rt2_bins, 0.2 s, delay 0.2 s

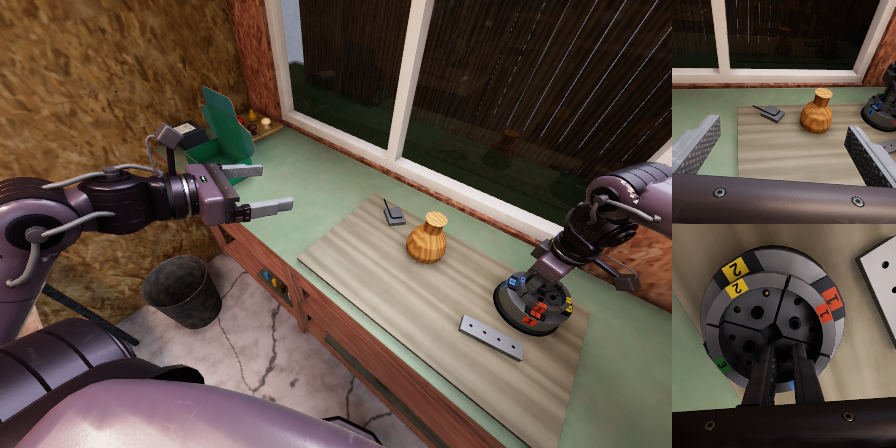R 573 -281 98, 0 0 -100, -80 60 0, 13. L 421 271 337, 79 -53 -31, -55 -84 4, 110. Base. Camera 129 30 631, 63 25 -74, 37 -93 0

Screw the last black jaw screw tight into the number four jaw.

0 128 128 135 128 128 193 217 128 128 128 128 128 128 0 128 128 128
